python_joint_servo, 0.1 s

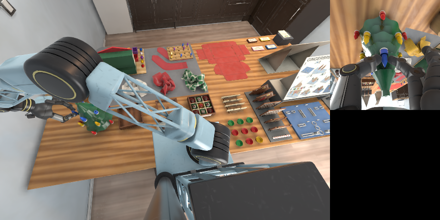R joints -63 52 15 67 -29 82 72, 383 697 1007, 19 -37 -91, 97 23 11, 13, tips 0 -21 176, 30 95 176, 0 16 178, -30 97 176. Torso joints 525. Base. Camera 1 194 1654, 43 -7 -90, -15 -99 0
arm.servo_j([-1.106, 0.911, 0.262, 1.175, -0.498, 1.429, 1.254])
arm.gripper.move(0.013)
arm.move_thumb(0.000, -0.021, 0.176)
arm.move_index(0.030, 0.095, 0.176)
arm.move_middle(0.000, 0.016, 0.178)
arm.move_ring(-0.030, 0.097, 0.176)
torso.move(0.525)
base.move(0.000, 0.000, 0.000)

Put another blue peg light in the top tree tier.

arm.servo_j([-1.108, 0.911, 0.262, 1.169, -0.497, 1.434, 1.254])
arm.gripper.move(0.023)
arm.move_thumb(0.000, -0.028, 0.176)
arm.move_index(0.030, 0.103, 0.172)
arm.move_middle(0.000, 0.024, 0.178)
arm.move_ring(-0.030, 0.105, 0.171)
